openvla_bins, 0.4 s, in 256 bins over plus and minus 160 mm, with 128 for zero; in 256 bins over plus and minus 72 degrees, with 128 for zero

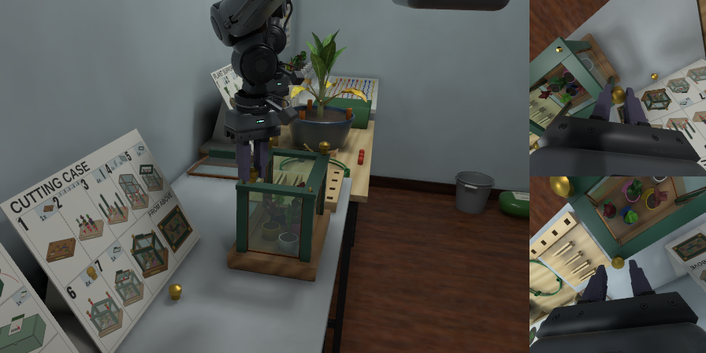R 11 -125 1154, -2 93 38, -60 29 -75, 40. L -25 -9 899, -3 92 38, -83 18 -52, 25. Base. Camera 571, 3 -92 -38

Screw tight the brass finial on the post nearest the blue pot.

128 128 128 128 128 128 109 196 111 135 129 101 117 0 128 128 128
